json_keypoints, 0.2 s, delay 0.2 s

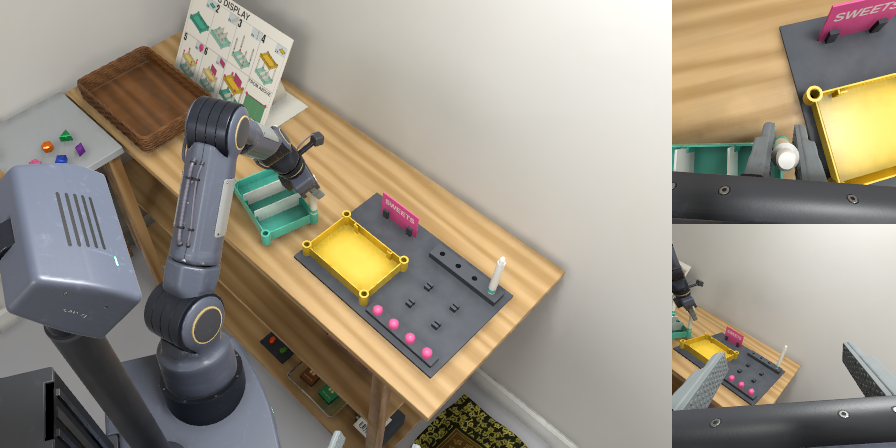R 300 -157 447, 60 80 -7, 74 -52 43, 110. L 395 586 121, 46 8 -89, 17 -99 0, 17. Base. Camera 174 -429 1327, 16 59 -79, 97 -26 0
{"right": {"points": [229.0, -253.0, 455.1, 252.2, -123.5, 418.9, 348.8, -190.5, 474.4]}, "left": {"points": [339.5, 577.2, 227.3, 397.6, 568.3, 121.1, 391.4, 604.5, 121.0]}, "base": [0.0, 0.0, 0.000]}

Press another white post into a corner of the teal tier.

{"right": {"points": [228.9, -253.2, 454.9, 252.1, -123.7, 418.8, 348.6, -190.7, 474.3]}, "left": {"points": [339.6, 576.4, 223.7, 395.7, 576.4, 117.1, 392.3, 596.2, 117.2]}}
